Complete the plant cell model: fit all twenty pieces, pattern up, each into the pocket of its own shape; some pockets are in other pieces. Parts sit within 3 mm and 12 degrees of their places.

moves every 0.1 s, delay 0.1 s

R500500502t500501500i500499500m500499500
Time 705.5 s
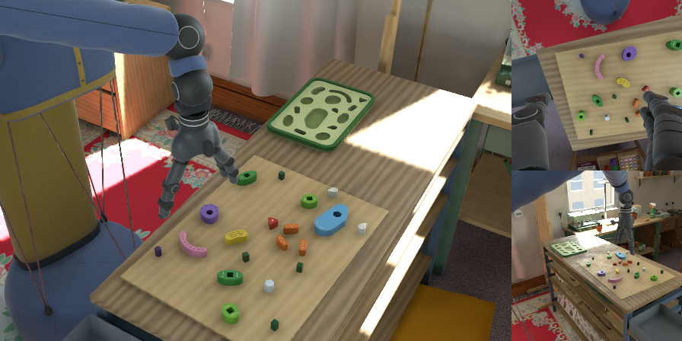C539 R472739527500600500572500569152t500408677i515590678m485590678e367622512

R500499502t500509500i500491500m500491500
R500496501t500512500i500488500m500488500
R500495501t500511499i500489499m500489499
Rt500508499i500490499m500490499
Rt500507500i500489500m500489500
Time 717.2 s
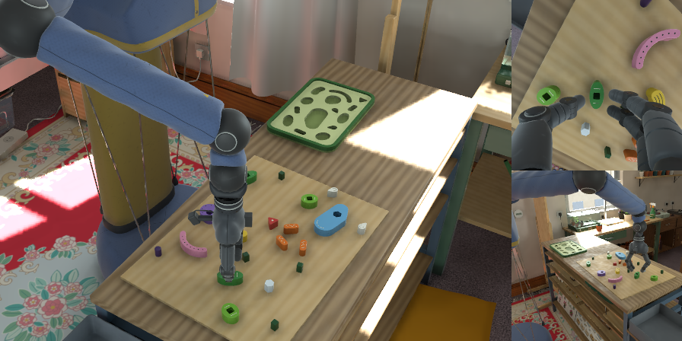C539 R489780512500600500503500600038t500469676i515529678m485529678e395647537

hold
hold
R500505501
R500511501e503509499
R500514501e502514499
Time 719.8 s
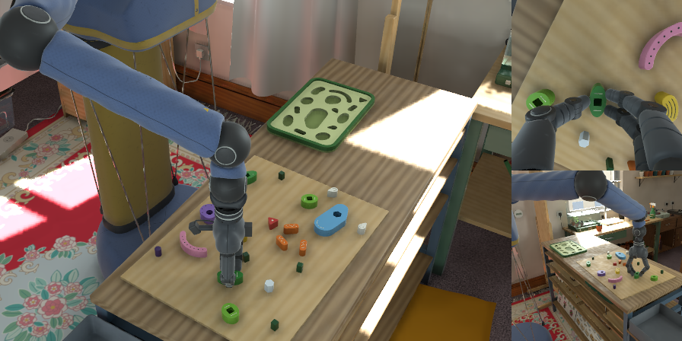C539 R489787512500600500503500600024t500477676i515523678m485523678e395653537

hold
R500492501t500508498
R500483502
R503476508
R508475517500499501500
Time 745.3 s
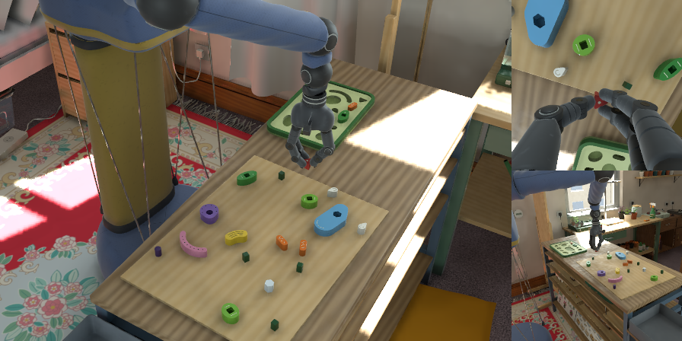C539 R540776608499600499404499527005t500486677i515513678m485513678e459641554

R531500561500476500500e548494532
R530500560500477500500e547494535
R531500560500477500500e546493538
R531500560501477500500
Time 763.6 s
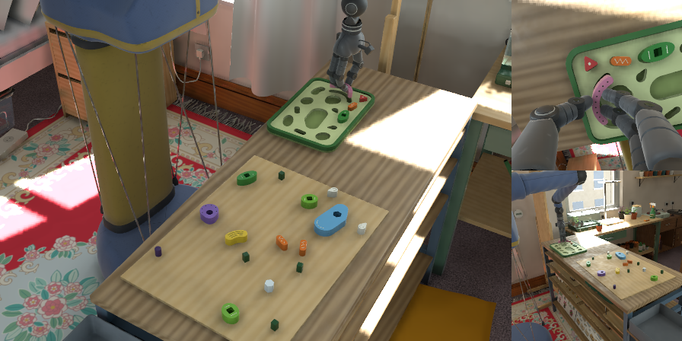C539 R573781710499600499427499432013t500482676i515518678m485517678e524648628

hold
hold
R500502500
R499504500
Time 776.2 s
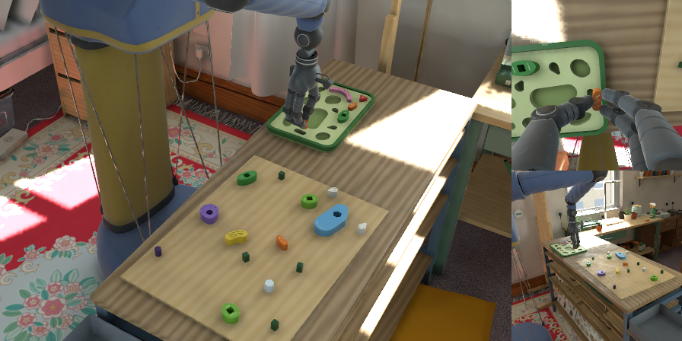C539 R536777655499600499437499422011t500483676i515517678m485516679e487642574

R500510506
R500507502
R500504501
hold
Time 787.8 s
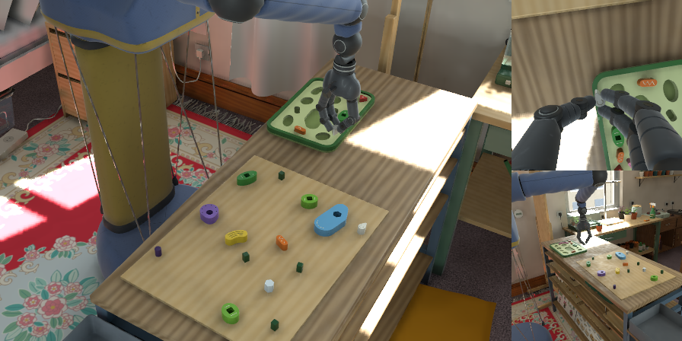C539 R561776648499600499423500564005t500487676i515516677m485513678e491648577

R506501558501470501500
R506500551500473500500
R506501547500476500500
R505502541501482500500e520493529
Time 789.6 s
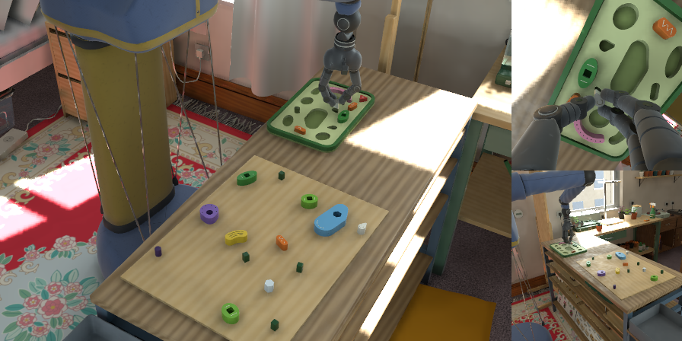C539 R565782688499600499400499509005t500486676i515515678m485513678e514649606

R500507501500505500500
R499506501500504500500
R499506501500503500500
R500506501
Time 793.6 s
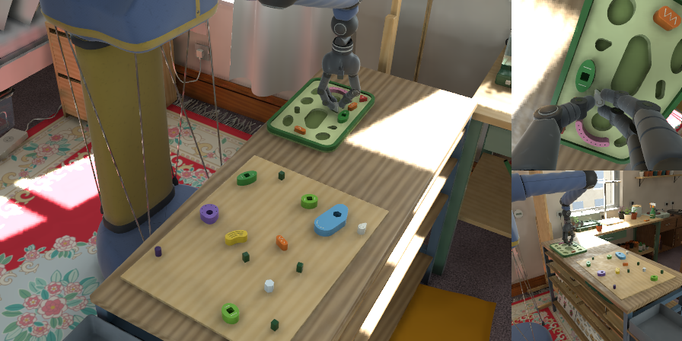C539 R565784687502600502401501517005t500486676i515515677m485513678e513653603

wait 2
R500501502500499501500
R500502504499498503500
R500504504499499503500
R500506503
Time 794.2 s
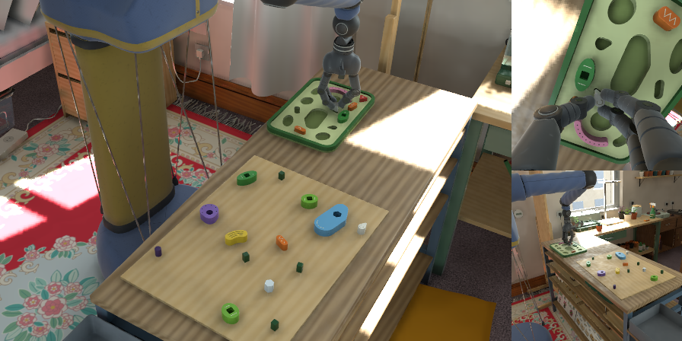C539 R565785688499600501401499515005t500486676i515515677m485513678e514653604

R500507501
R500507501
Rt500505499i500494498m500496499
R500501501t500506498i500493498
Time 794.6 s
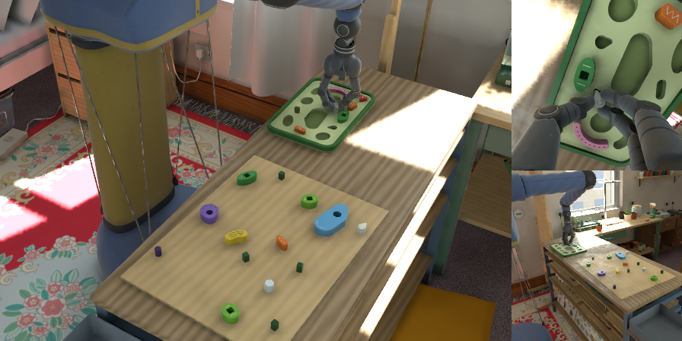C539 R565786688498600501401498516005t500486676i515515677m485512678e514654606

R500500502t500507498m500496499
hold
hold
hold
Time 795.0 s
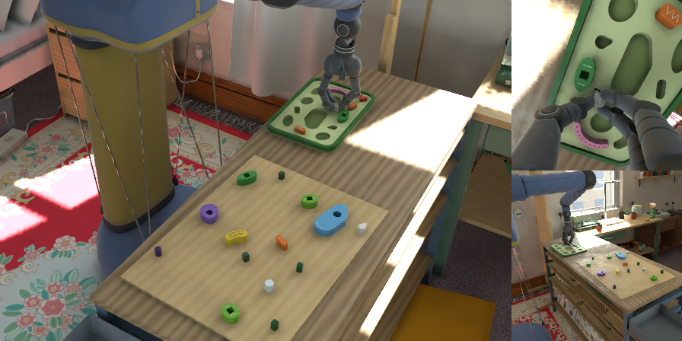C539 R565786688498600501401498516004t500487676i515515677m485512678e514654606

hold
R499498502
R499495502
R500496501t500506498m500497499
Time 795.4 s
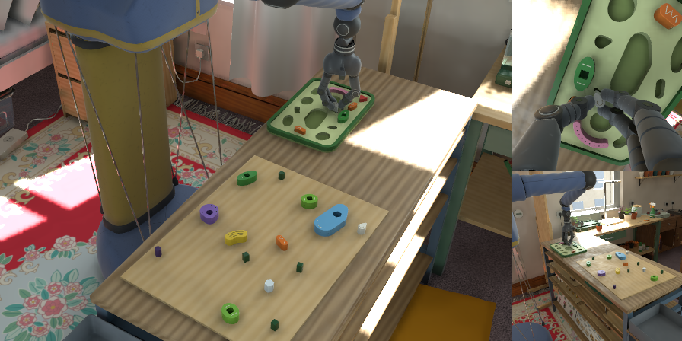C539 R565785688498600501401498516005t500486677i515515677m485512678e514654606

Rt500505498i500495498m500498499
R500500501
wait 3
R500495501
R500490501499499500500
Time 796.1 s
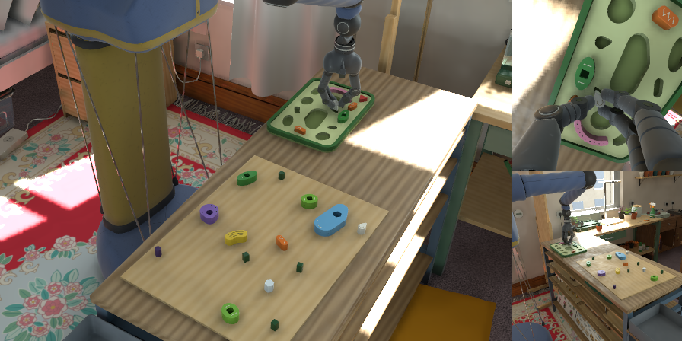C539 R565784688498600501401498516005t500486677i515515677m485512678e514653605

R500493500497498500500
R499500501495498501500
R500502501496499501500
R500502501
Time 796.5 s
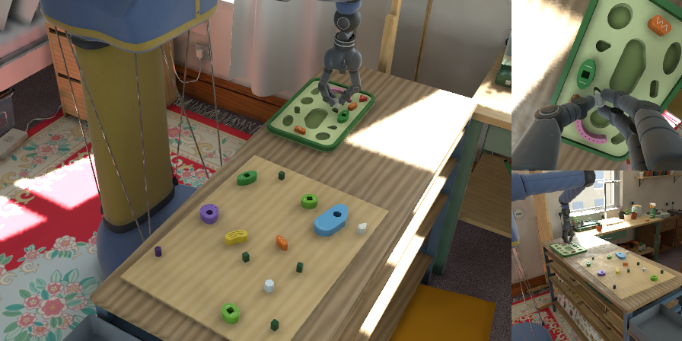C539 R565782688498600497401498514005t500486677i515515677m485512678e515650608

R500502500499500500500
hold
R499500501
hold
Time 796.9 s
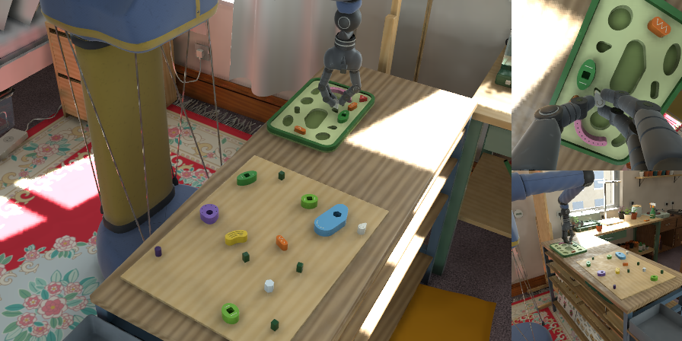C539 R565782688497600495401498513005t500486677i515515677m485512678e516650609

hold
hold
R500502501
R500505501499501500500
R500506502
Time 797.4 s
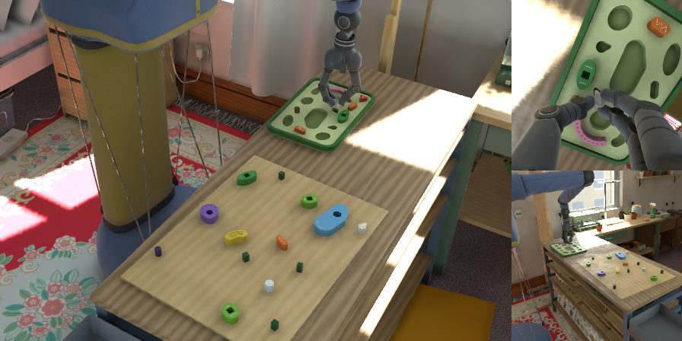C539 R565782688498600495401498514005t500486677i515515677m485512678e516650609

R500507502499502499500
R500506502499502499500
R499507502
R499507501
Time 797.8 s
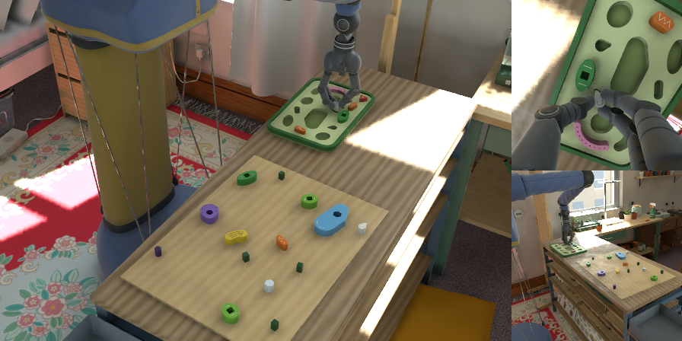C539 R565785688498600494401499516005t500486677i515515677m485512678e517652611

R500507501
R500505501
hold
R500501501t500506498i500494498m500497499
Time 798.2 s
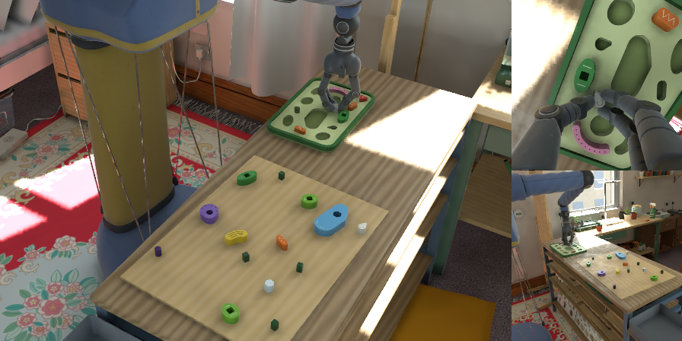C539 R565787688498600494401499516005t500486676i515515677m485512678e517653611

hold
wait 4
R499497501t500507497i500493498m500496499
R499494501t500508497
R500495502t500505498i500495498m500498499
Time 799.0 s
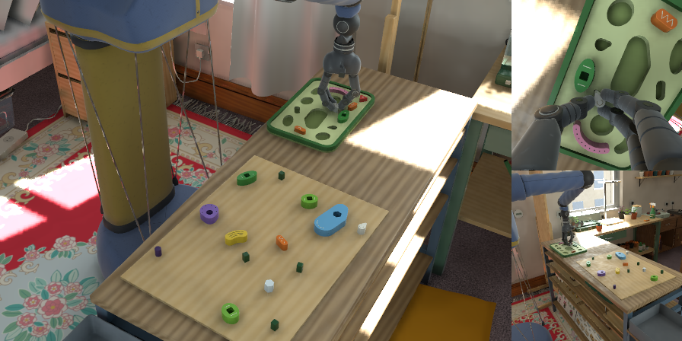C539 R565786688498600494401499516005t500487676i515515677m485512678e517653611

R500498502
hold
Rm500497499
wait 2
R499501500
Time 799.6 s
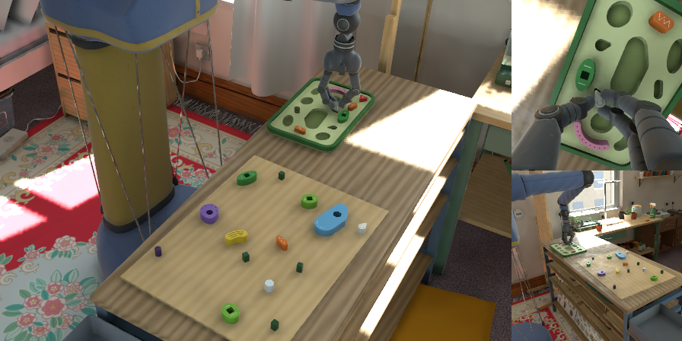C539 R565785688498600494401499516005t500487676i515515677m485512678e517652611

R498503500500498499500
R498505500
R498507500500499499500
R499507501
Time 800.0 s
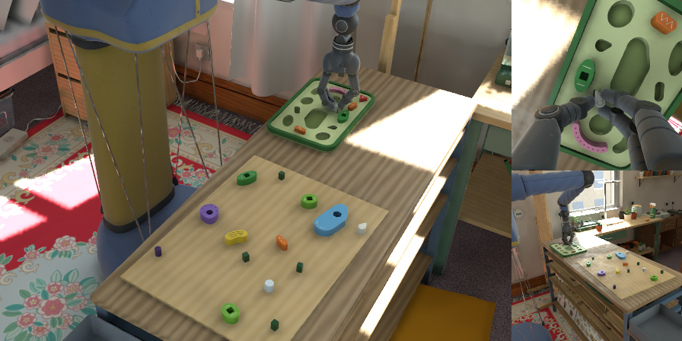C539 R565786688499600494401500514005t500487676i515515677m485512678e517652610

R499505501
Rt500507497
R500501501t500506498
R499501501
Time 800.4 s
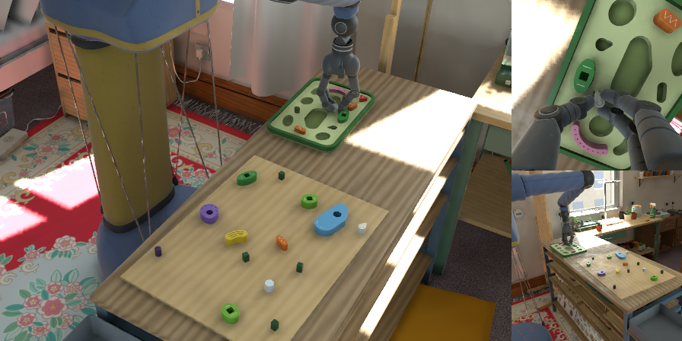C539 R565787688500600494401501514005t500486676i515515677m485512678e517653610

R499501501
hold
Rt500507497
hold
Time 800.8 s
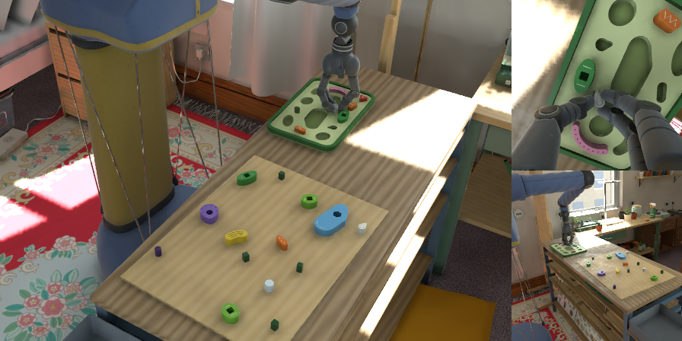C539 R565787688500600494401501514005t500486677i515515677m485512678e517653610

Ri500494498m500497499
R499498501t500508497i500493498
R499495501
R499495501t500507497i500494498m500497499
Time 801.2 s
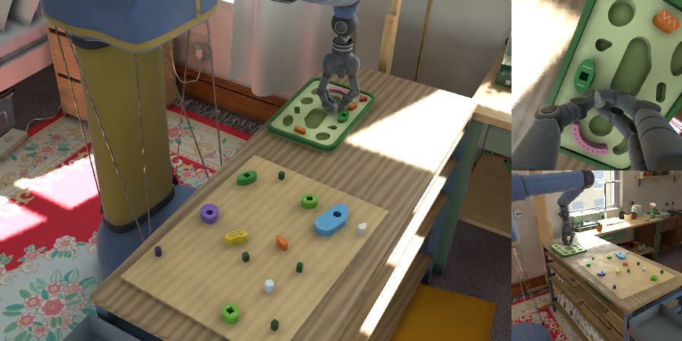C539 R565786688500600494401501514005t500487676i515515677m485512678e517653610

Rt500505498i500495498m500498499
R500499501
hold
hold
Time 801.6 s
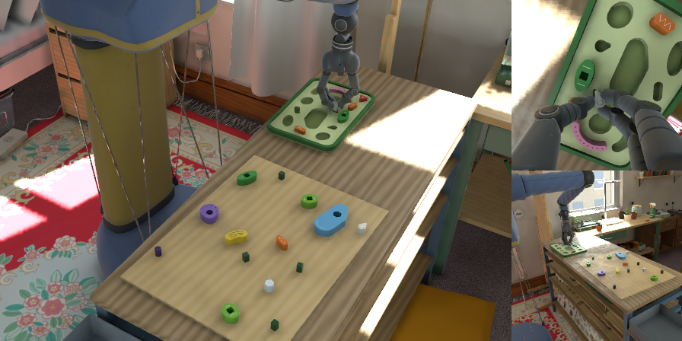C539 R564785688500600494401500514005t500487676i515515677m485512678e516652610

hold
R500496501
R500491501
R500486500
R499485497
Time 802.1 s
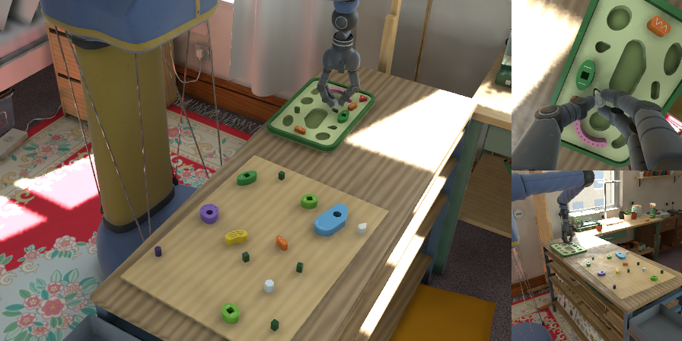C539 R565782688500600494401500514005t500487676i515515677m485513678e516650609

R498485487500502500500
R497488477500506500500
R496492466501512500500
R495496457501518500500
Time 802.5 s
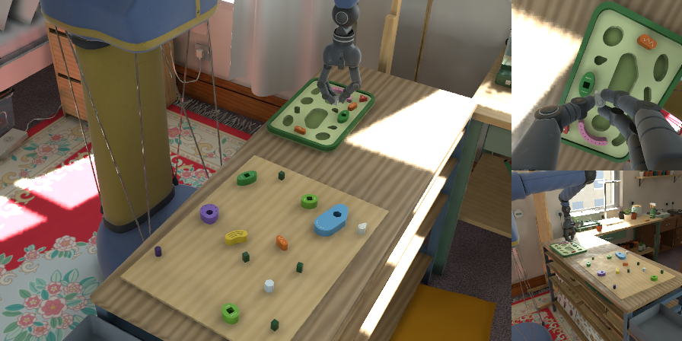C539 R564776681500600494402501520005t500487676i515515677m485513678e513646604

R494499449500524500500e471497461
R493500445500528500500e468498460
R493500440500530500500e464500458
R493501437500531500500t500506498i500494498m500496499e462502459
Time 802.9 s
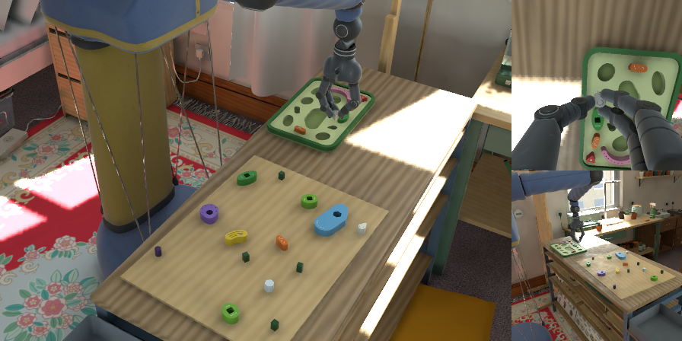C539 R562775658498600496416501554005t500487676i515515677m485512678e501647588

R492501435500533500500t500507497i500493498e461496462
R492500435501533499500t500508497e463484469
R493500437501532499500e463487471
R493500437501532500500m500495498e461498470
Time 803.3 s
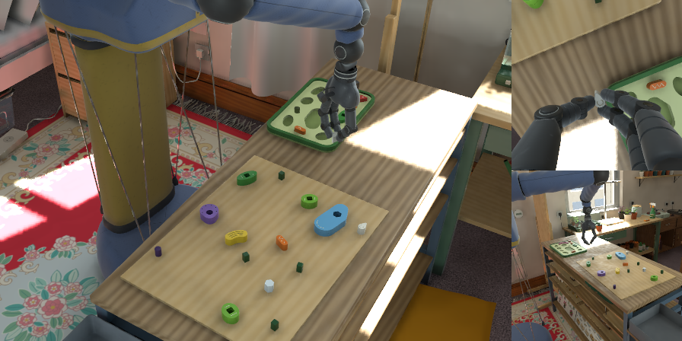C539 R559775629497600499451500587005t500487676i515515677m485512678e486646572

R493500439501531500500i500492497e463503473
R494500443500528500500
R494502449500525500500
R495505456500522500500
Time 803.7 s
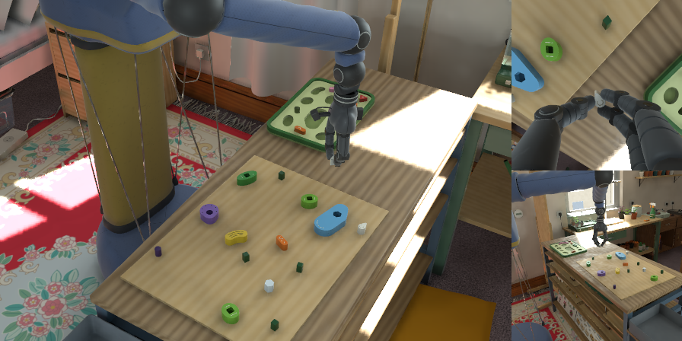C539 R557775603497600501494498600004t500487676i515515677m485512678e470648560

R496510464500517500500t500507498i500493498m500496499
R496515472500511500500t500506498i500494498m500497499
R497519482500506500500t500505498i500495498e494507496
R499521492m500497499
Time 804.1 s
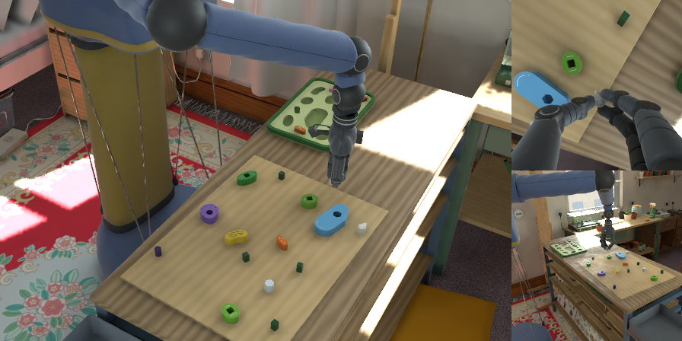C539 R555780588498600503516497599005t500487677i515515677m485512678e463653555

R500517499
R499513501
R500506501
R500503502
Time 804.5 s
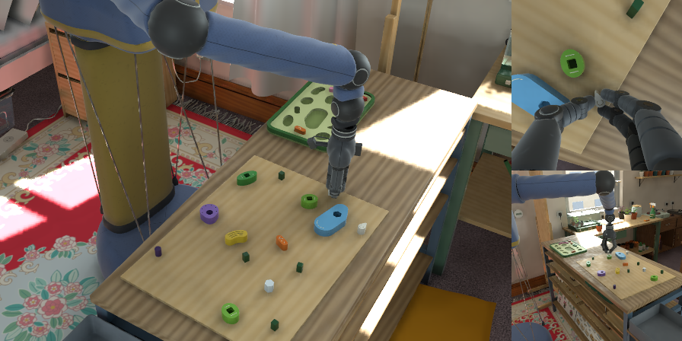C539 R555787587498600503517497599005t500487677i515516677m485512678e463656555

hold
hold
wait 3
R499502501
R499503501
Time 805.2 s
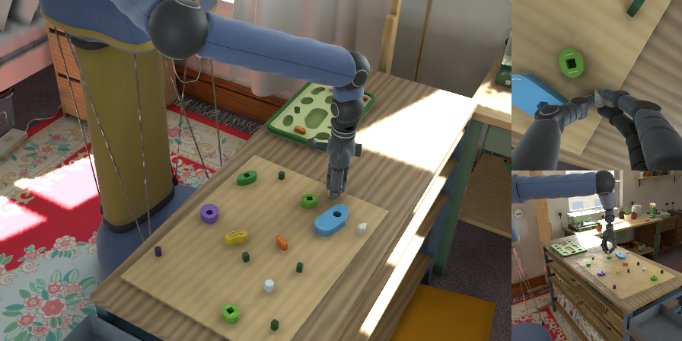C539 R555787587498600503517497599005t500487677i515516677m485512678e463657555

R500504501
R500503501
R500500501
Rt500506497i500494498m500496498
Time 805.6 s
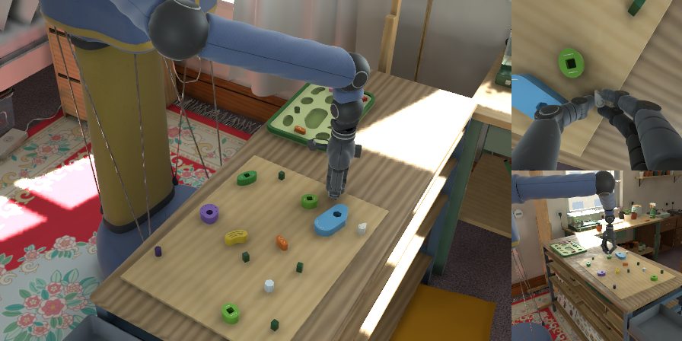C539 R555788587498600503517497599005t500487676i515515677m485512678e463658555

hold
hold
hold
hold
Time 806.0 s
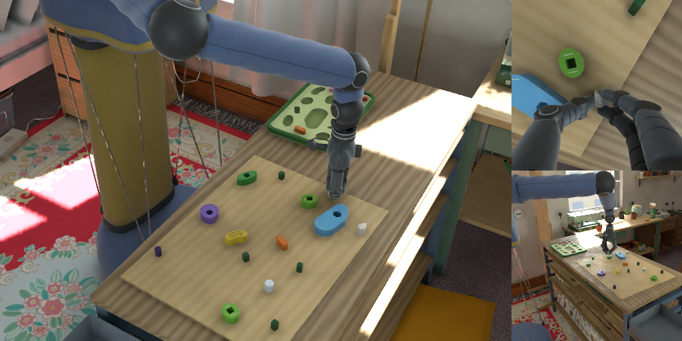C539 R555788587498600503517497599005t500487676i515515677m485512678e463658555

Rt500506498
Rt500503499i500497499m500498499
Rt500499500i500501500m500501500
Rt500498500i500502500m500502500
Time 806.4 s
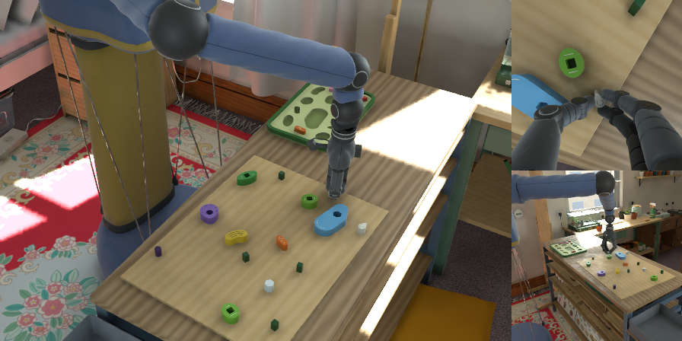C539 R555788587498600503517497599005t500486676i515516677m485512678e463657555

Rt500497500i500503500m500503500
Rt500496500i500504500m500504500
Rt500491500i500508500m500510500
Ri500508501
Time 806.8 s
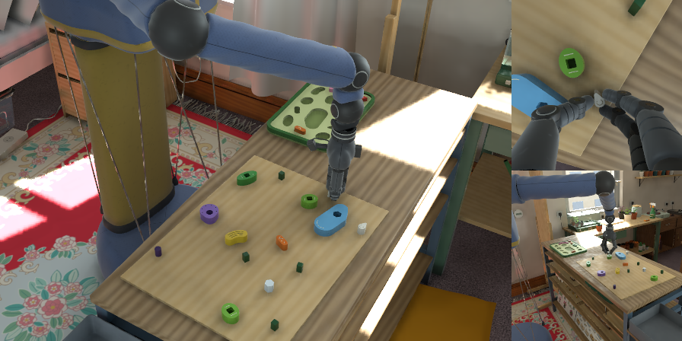C539 R555788587498600503517497599013t500483676i515519677m485516678e463658555

Ri500504501m500506500
Ri500499501m500502500
hold
R500498502
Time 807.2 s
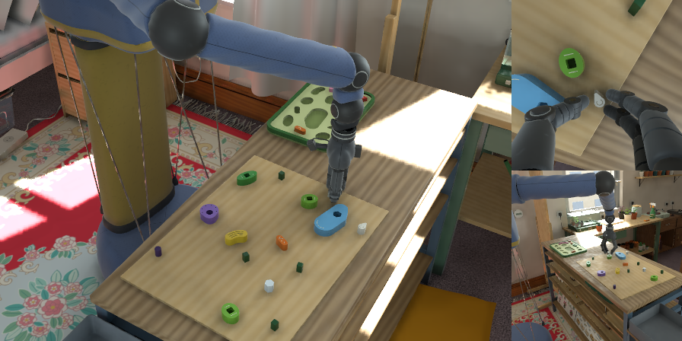C539 R555788587498600503517497599026t500476676i515524678m485523678e463658555

R500494502
R500488501
R499483501
R499484501
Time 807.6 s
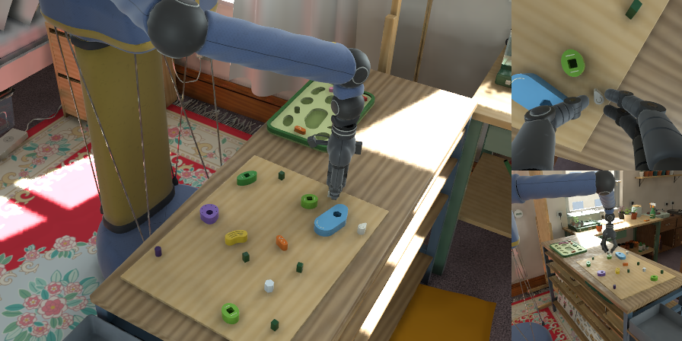C539 R555784587498600503517497599025t500476676i515523678m485523678e463656555

R500491502
hold
R501500501
hold
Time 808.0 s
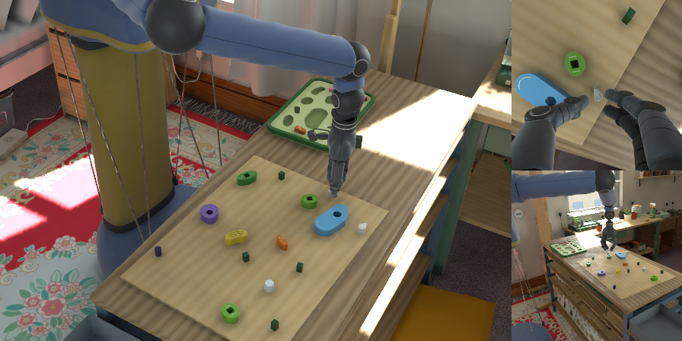C539 R555781587498600503517497599025t500476676i515523678m485523678e462654554

hold
R499501502
R499505502499499499500
R499509502498498498500
R499512502497498499500
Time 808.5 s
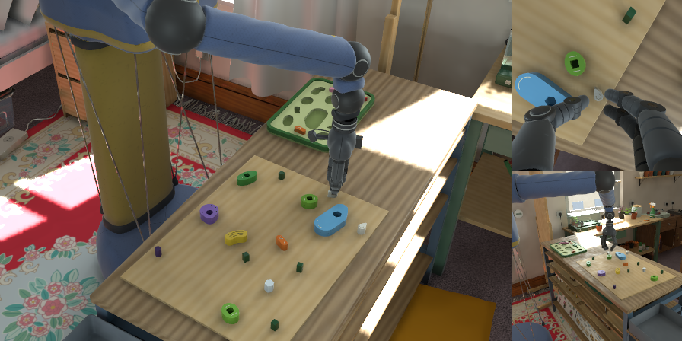C539 R555781587498600503516498599025t500476676i515523678m485523678e462654554

R500512502498498499500
R500509501
R499505501
R500503501
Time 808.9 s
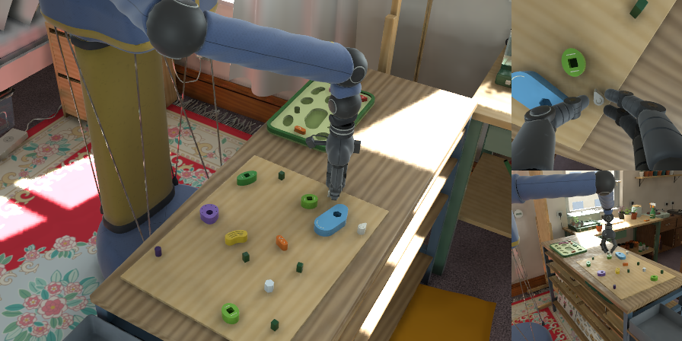C539 R555786587500600500514500599025t500476676i515523678m485523678e462657554

hold
hold
hold
Rt500505500i500495500m500495500
hold
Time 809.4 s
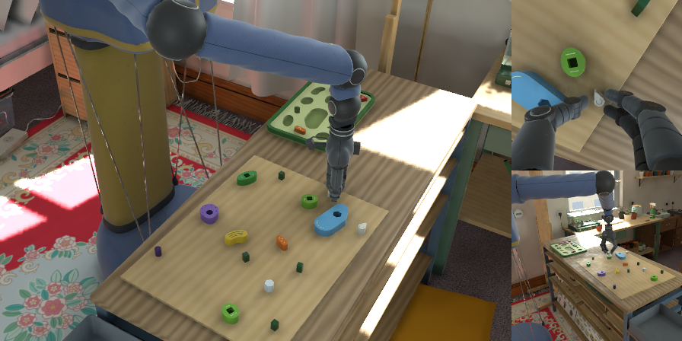C539 R555787587500600500514500599025t500476676i515523678m485523678e462657555

Ri500495500m500495500
Rt500505500i500495500m500495500
Rt500505500i500495500m500495500
Ri500495500m500495500
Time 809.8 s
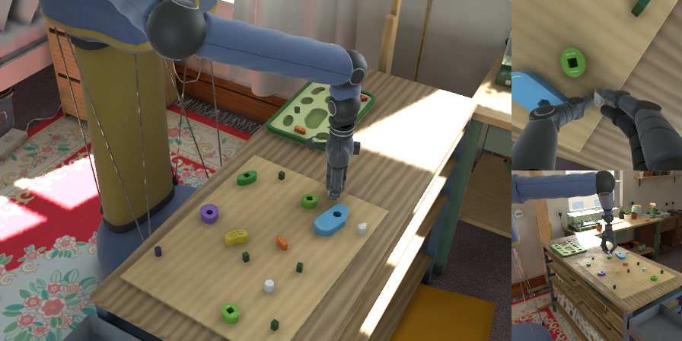C539 R555787587500600500514500599012t500482676i515516678m485517678e462657555

Rt500505500i500494500m500495500
Rt500499500i500499500m500495500
Rt500503499i500497499m500498499
Rt500506497i500495497m500497498
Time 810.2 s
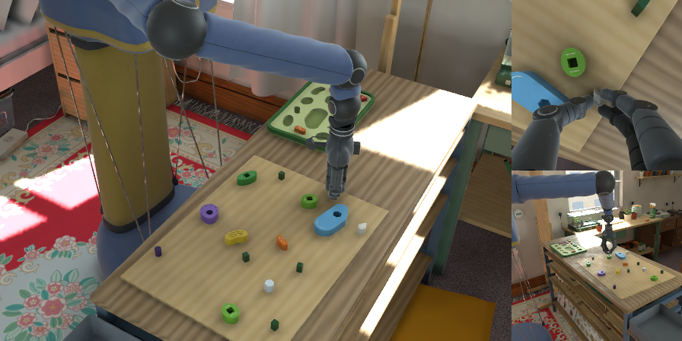C539 R555787587500600500514500599008t500483677i515514679m485513679e462657555

Rt500509496i500494497m500497497
Rt500507498i500495498m500497499
Rt500506498
Ri500494498m500496499
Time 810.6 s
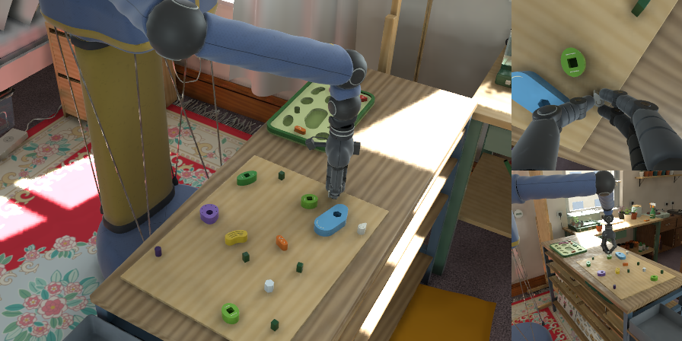C539 R555787587500600500514500599006t500485676i515514678m485513678e462657554

Rt500506498
hold
hold
R499492502t500507497i500493497
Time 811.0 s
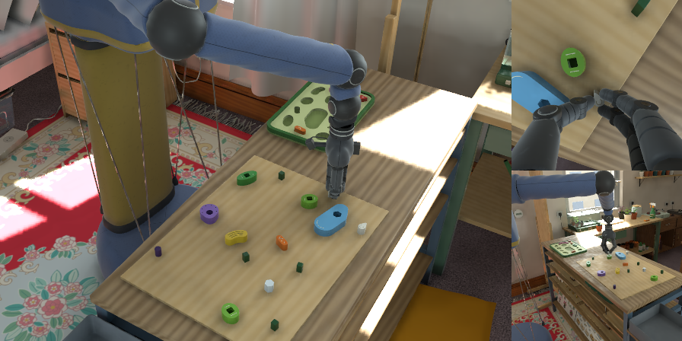C539 R555787587500600500514500599006t500485676i515514678m485513678e462657554

R500483504m500495498e500485501
R501478512499497500500e503480503
R502479524499494501500
R504485537500487501500
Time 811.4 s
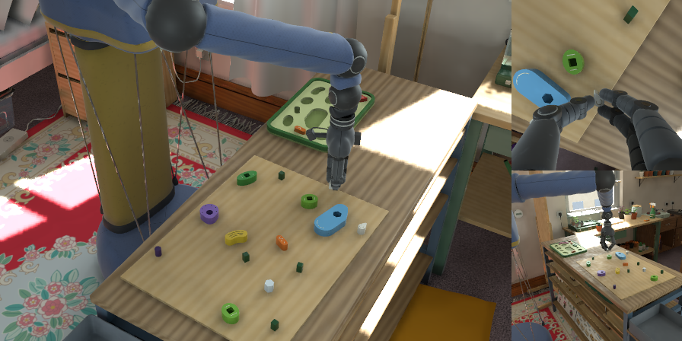C539 R555780590500600500511500599005t500485676i515514678m485512678e462653555

R506491548500479501500t500507497i500492497
R507497558500473501500t500508497m500495498e529489519
R508499566500469501500e533488523
R508500569501468501500e536489527
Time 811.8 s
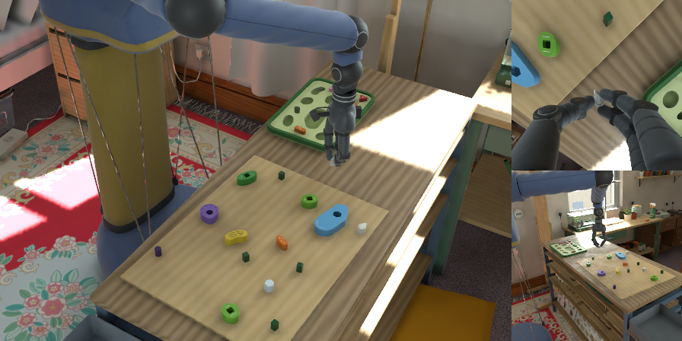C539 R558776612499600499478501598005t500486676i515514678m485512678e471649561

R508500571501467501500e538491530
R508500572501465501500e540489535
R508501571501466501500
R508501571501467501500
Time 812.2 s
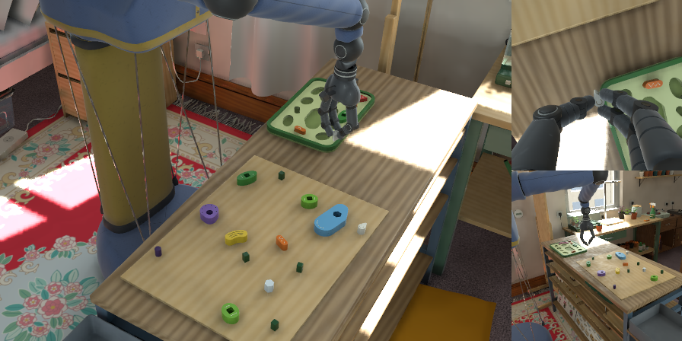C539 R560777642498600499433499575005t500486676i515514678m485512678e488645574

R508500566501469501500
R507501561501471501500
R506501555501474500500e527490536
R505501548501478500500
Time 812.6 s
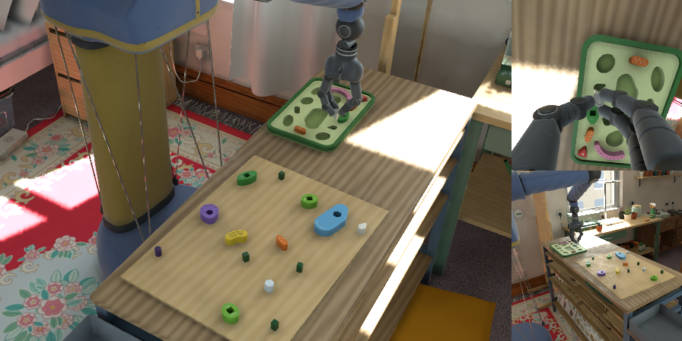C539 R563777669497600499408497538005t500486676i515514678m485512678e504644592

R504503541501483500500
R503506533501490500500
R503507526501495500500
R502510516500498500500
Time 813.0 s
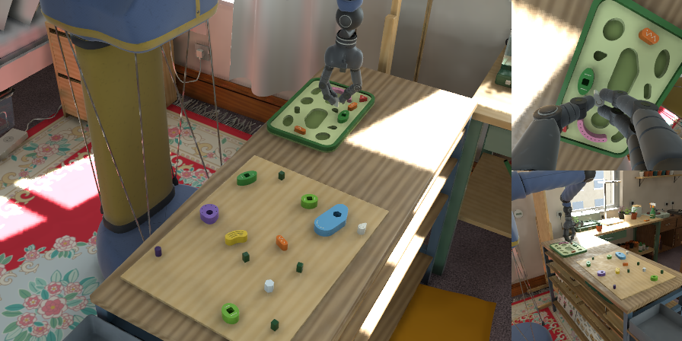C539 R565778685496600499402497517005t500486676i515514678m485512678e513643605

R500511507
R499508502
hold
R500501500
